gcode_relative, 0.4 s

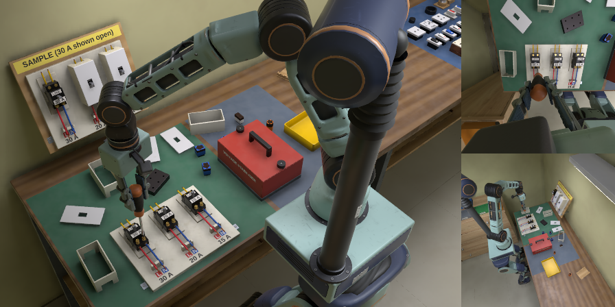R 318 371 1018, 0 -1 -100, 26 -97 1, 32. Base. Camera -399 664 1920, 55 -44 -71, -62 -79 1

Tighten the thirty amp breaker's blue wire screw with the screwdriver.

G91 G1 X1.8 Y4.4 Z-0.1 A0.1 B-0.3 C-50.5 S0.0
